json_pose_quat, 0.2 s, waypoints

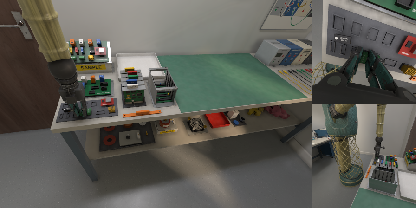R 602 -151 34, 0 0 -100, 13 -99 0, 20. Base. Camera 112 -412 580, 69 -13 -71, -9 -99 9
{"arm": {"position": [0.602, -0.151, 0.034], "rotation": [0.001, 0.998, 0.066, -0.002], "gripper": 0.020}, "base": [0.000, 0.000, 0.000]}

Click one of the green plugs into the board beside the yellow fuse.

{"arm": {"position": [0.602, -0.152, 0.034], "rotation": [0.000, 0.998, 0.065, 0.001], "gripper": 0.007}, "base": [0.000, 0.000, 0.001]}
